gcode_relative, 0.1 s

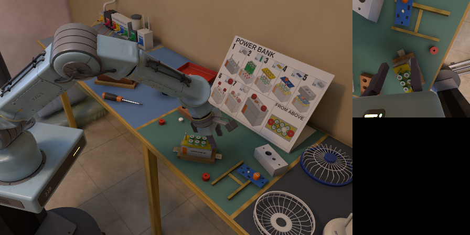R 676 159 102, 39 -4 -92, -19 -98 -4, 50. Base. Camera 706 -486 725, -18 76 -63, 97 23 0

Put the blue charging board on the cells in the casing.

G91 G1 X17.1 Y-5.8 Z-1.2 A0.3 B1.9 C-3.2 S49.9
